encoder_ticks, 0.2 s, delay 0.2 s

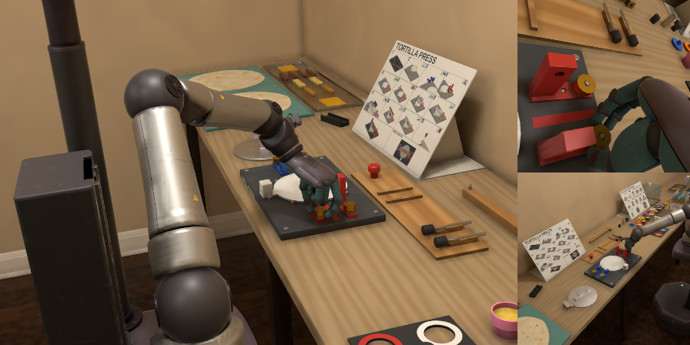R joints -90 44 -44 81 -9 68 98, 399 401 47, 0 0 -100, 76 -65 0, 26, tips 14 26 124, 25 66 126, 6 67 126, -10 40 60, -22 41 54. Torso joints 581. Base. Camera -12 -822 682, 20 90 -39, 97 -25 -7
1026,2548,1547,2969,1948,2817,3166,26,14,26,124,25,66,126,6,67,126,-10,40,60,-22,41,54,581,0,0,2048

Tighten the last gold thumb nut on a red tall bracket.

1079,2366,1650,3197,1806,2394,2761,31,15,24,124,24,70,125,6,69,125,-10,39,64,-21,39,58,581,0,0,2048
